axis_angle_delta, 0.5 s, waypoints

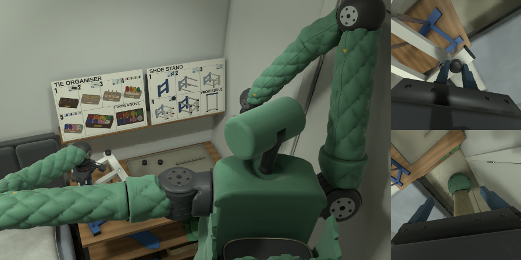R 444 -15 581, 0 0 -100, 0 -100 0, 110. L 441 633 303, 0 0 -100, -91 41 0, 29. Base. Camera -689 285 1579, 77 -7 -64, -3 -100 7

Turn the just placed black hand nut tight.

right position: 0.0 0.0 0.0
left position: -0.1 0.0 0.0; rotation: 0.00 0.00 -1.00 59.3; gripper: 4.0
